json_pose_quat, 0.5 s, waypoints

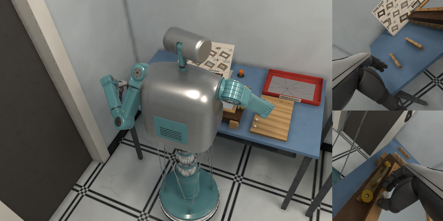R 337 -46 98, 0 0 -100, 0 100 0, 28, tips 15 25 124, 24 68 125, 6 70 125. L 151 490 196, 0 0 -100, -100 0 0, 96, tips 15 12 123, 21 -106 124, 4 -106 125. Base. Camera -910 -423 1401, 60 35 -72, 41 -91 -9
{"right": {"position": [0.337, -0.046, 0.098], "rotation": [0.000, 0.001, 1.000, -0.002], "gripper": 0.028, "thumb": [0.015, 0.025, 0.124], "index": [0.024, 0.068, 0.125], "middle": [0.006, 0.070, 0.125]}, "left": {"position": [0.151, 0.490, 0.196], "rotation": [0.000, 0.707, -0.707, 0.000], "gripper": 0.096, "thumb": [0.015, 0.012, 0.123], "index": [0.021, -0.106, 0.124], "middle": [0.004, -0.106, 0.125]}, "base": [0.000, 0.000, 0.000]}

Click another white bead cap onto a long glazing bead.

{"right": {"position": [0.338, -0.047, 0.113], "rotation": [0.000, 0.014, 1.000, -0.002], "gripper": 0.030, "thumb": [0.016, 0.024, 0.124], "index": [0.024, 0.069, 0.125]}}
